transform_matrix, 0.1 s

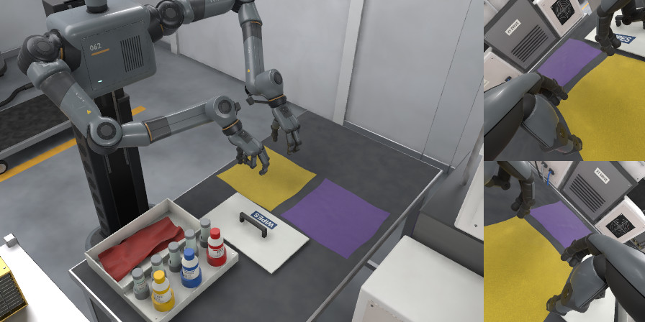R 529 199 101, -1 1 -100, 96 27 0, 69, tips 17 4 124, 27 89 124, 6 90 124, -13 40 67. L 517 361 98, -1 0 -100, -100 8 1, 70, tips 17 -4 123, 27 -90 125, 6 -90 124, -13 -40 66. Base. Camera 1356 -592 1039, -58 52 -63, 67 74 0
right matrix: -0.274 0.962 -0.008 0.529 0.962 0.274 0.011 0.199 0.013 -0.004 -1.000 0.101; gripper: 0.069; thumb: 0.017 0.004 0.124; index: 0.027 0.089 0.124; middle: 0.006 0.090 0.124; ring: -0.013 0.040 0.067
left matrix: -0.080 -0.997 -0.007 0.517 -0.997 0.080 -0.004 0.361 0.005 0.007 -1.000 0.098; gripper: 0.070; thumb: 0.017 -0.004 0.123; index: 0.027 -0.090 0.125; middle: 0.006 -0.090 0.124; ring: -0.013 -0.040 0.066
base: 0.000 0.000 0.000

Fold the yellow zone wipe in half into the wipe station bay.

right matrix: -0.266 0.964 -0.008 0.529 0.964 0.266 0.012 0.198 0.013 -0.004 -1.000 0.084
left matrix: -0.088 -0.996 -0.007 0.517 -0.996 0.088 -0.004 0.361 0.005 0.007 -1.000 0.080
